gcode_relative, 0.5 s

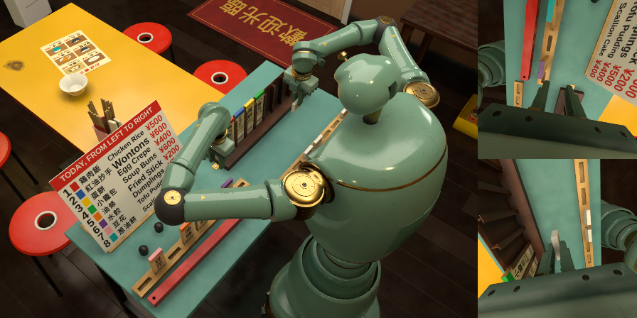R 427 -136 982, 0 0 -100, -99 -17 0, 11. L 398 254 995, 1 0 -100, 99 17 1, 31. Base. Camera -263 747 2119, 45 -39 -80, -66 -75 1

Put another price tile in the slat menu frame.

T1 G91 G1 X80.7 Y-61.9 Z44.7 A-0.4 B0.3 C0.1 S0.0
T2 G91 G1 X-34.2 Y112.4 Z-13.5
